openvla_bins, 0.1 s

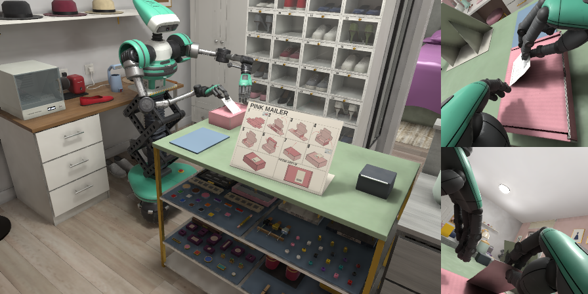R 34 -280 1953, 65 69 -30, 30 -61 -74, 0, tips 15 42 123, 27 49 124, 7 52 125, -10 43 56, -22 42 51. L 129 -301 2038, -1 88 48, 12 -48 87, 96, tips 15 22 117, 21 -116 118, 4 -116 119, -12 -117 116, -28 -112 96. Base. Camera 1594, 3 -90 -44

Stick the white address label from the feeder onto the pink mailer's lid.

126 131 131 128 128 128 0 128 128 128 128 128 128 128 128 128 128 128 128 128 128 128 128 128 128 128 128 128 255 128 128 128 128 128 128 128 128 128 128 128 128 128 128 128 128 128 128
